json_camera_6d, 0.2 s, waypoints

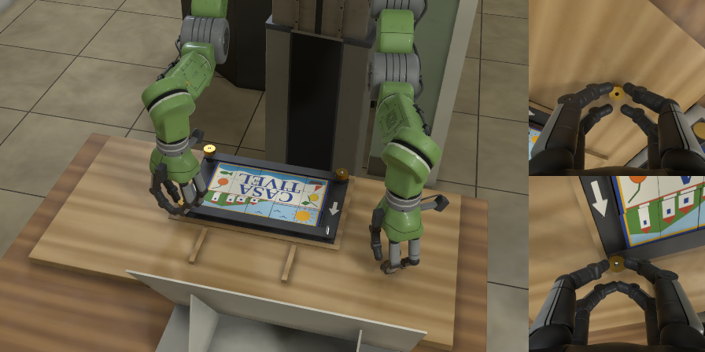R -170 58 1364, -1 75 66, 88 32 -35, 18, tips 16 -17 146, 18 17 146, -18 4 142, -18 -5 142. L 235 154 1266, -1 75 67, 26 64 -72, 12, tips 18 16 145, 18 -13 145, -18 -14 145, -18 14 145. Base. Camera 1004, 1 -75 -66
{"right": {"position": [-0.170, 0.058, 1.364], "rotation": [0.480, -0.581, 0.658, 0.877, 0.324, -0.354], "gripper": 0.018, "thumb": [0.016, -0.017, 0.146], "index": [0.018, 0.017, 0.146], "middle": [-0.018, 0.004, 0.142], "ring": [-0.018, -0.005, 0.142]}, "left": {"position": [0.235, 0.154, 1.266], "rotation": [0.965, -0.170, 0.199, 0.262, 0.644, -0.719], "gripper": 0.012, "thumb": [0.018, 0.016, 0.145], "index": [0.018, -0.013, 0.145], "middle": [-0.018, -0.014, 0.145], "ring": [-0.018, 0.014, 0.145]}, "base": [0.000, 0.000, 0.000]}

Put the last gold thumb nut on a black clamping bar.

{"right": {"position": [-0.170, 0.058, 1.363], "rotation": [0.490, -0.577, 0.654, 0.872, 0.330, -0.362], "gripper": 0.003, "thumb": [0.019, 0.015, 0.128], "index": [0.016, -0.027, 0.117], "middle": [-0.018, -0.026, 0.120], "ring": [-0.018, 0.025, 0.120]}, "left": {"position": [0.235, 0.163, 1.276], "rotation": [0.965, -0.170, 0.199, 0.262, 0.644, -0.719], "gripper": 0.003, "thumb": [0.018, 0.009, 0.143], "index": [0.018, -0.003, 0.141], "middle": [-0.018, -0.004, 0.142], "ring": [-0.018, 0.004, 0.142]}, "base": [0.000, 0.000, 0.000]}
